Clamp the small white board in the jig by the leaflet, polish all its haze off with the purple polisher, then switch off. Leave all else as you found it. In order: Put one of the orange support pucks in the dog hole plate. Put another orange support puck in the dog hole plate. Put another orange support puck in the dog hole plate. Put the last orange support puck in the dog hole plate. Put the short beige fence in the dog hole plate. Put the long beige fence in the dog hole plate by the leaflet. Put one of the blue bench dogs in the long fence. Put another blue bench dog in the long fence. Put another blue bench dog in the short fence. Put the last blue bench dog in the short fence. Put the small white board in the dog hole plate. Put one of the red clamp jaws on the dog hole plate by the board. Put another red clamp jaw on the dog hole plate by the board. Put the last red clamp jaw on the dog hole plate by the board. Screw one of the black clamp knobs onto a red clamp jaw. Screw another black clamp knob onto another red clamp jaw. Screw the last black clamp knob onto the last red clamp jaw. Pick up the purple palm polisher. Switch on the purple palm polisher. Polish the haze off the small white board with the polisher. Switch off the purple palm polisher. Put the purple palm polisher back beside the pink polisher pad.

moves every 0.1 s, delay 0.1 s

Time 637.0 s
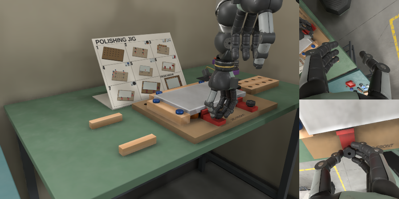C521 R562585442499600500585501552031t500475646i523514645m500524647r477513645e576472503 L555524376500600501496501400053t500537645i523465646m500465646r477465646e591442313

R509499505t500502499i500502500m500502500r500502500
R510499506t500501498i500505500m500505500r500505500
R511499507t500498498i500511501m500508500r500512501
R512499508t500496498i500515502m500511500r500515502
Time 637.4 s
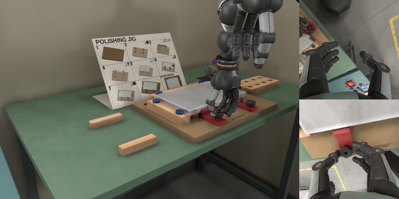C521 R565585443499600499585501552047t500465646i523521645m500530647r477521645e576472505 L555524376500600501496501400053t500537645i523465646m500465646r477465646e591442313

R512499509t500495498i500516502m500512500r500516502
R508499513t500495498i500515501m500512500r500515501
R504499518t500496498i500513500m500510500r500513500
R504499520m500506500
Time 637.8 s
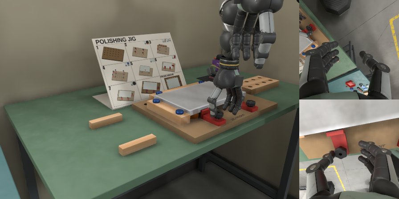C521 R566585448499600500585501553074t500451644i523538647m500543647r477537647e577472509 L555524376500600501496501400053t500537645i523465646m500465646r477465646e591442313

R508500518t500504499m500502500
R512500514t500507500m500499500
R516500509t500509500m500498500
R519500501t500510500m500497500
